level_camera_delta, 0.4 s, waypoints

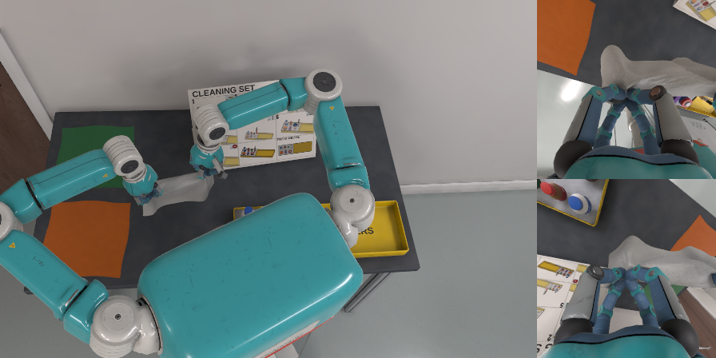R -91 1087 617, -11 99 -7, -96 -9 27, 0, tips 0 -9 120, 6 0 118, 0 4 117, -6 0 119. L -231 1088 545, 13 99 6, 27 -10 96, 5, tips 0 10 120, 9 0 120, 0 -9 120, -6 0 118. Base. Camera 2167, 7 87 48, 100 -8 0

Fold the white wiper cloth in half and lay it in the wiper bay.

R500500500t500526479i468500467m500471470r533500465 L500500500500500500495t500485490i476500484m500523483r520500486 B500503465
